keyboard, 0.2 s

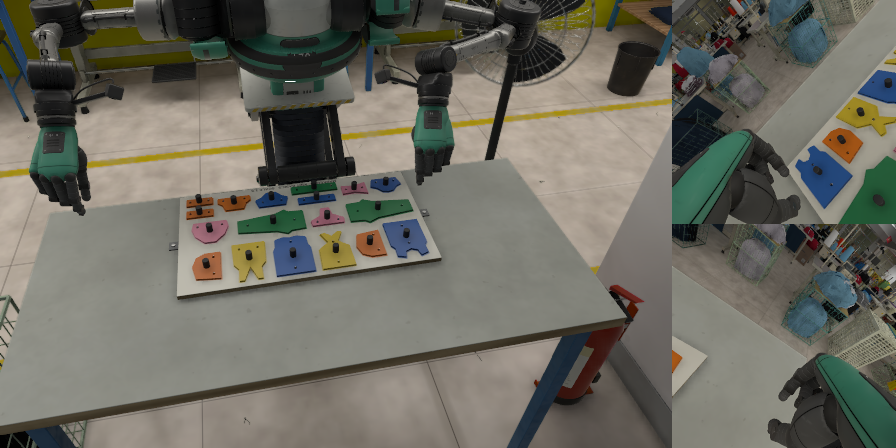R -458 608 722, 0 100 0, 11 0 -99, 12, tips 15 27 124, 15 66 126, 6 43 74, -10 40 66, -21 39 59. L 171 646 857, 0 100 0, 6 0 100, 13, tips 15 -27 124, 15 -66 125, 6 -43 74, -10 -40 66, -22 -39 59. Base. Camera 783, 0 68 74, 100 0 0

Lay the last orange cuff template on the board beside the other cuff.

L> d53 r9 w4 q4 x1
